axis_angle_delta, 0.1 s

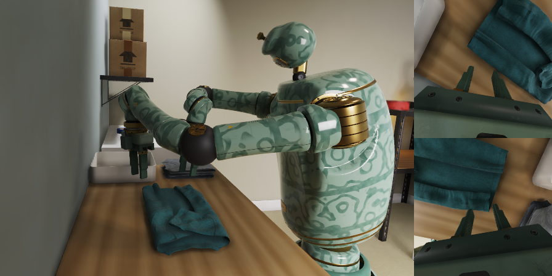R 468 -51 73, 12 6 -99, 65 -76 3, 42. L 609 22 81, -7 -2 -100, -63 78 3, 42. Base. Camera 448 906 337, -4 -99 -16, -100 3 5

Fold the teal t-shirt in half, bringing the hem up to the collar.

right position: -0.4 0.2 -0.7; rotation: 0.13 -0.07 -0.99 9.9
left position: -0.3 -1.4 -0.8; rotation: -0.07 0.04 -1.00 9.1
base: 0.0 0.0 0.0
